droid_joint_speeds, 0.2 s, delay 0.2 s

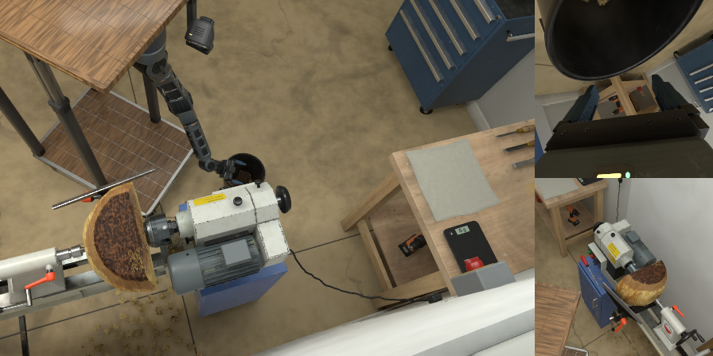R joints -79 20 124 52 58 -46 -105, 715 123 334, 69 44 -57, -34 90 28, 94. Torso joints 254. Camera 977 -786 2394, -6 42 -91, 88 45 15

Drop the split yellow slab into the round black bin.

[-0.41, 0.39, 0.51, 1.01, -0.41, -0.45, 0.45, 0.00, 0.000]
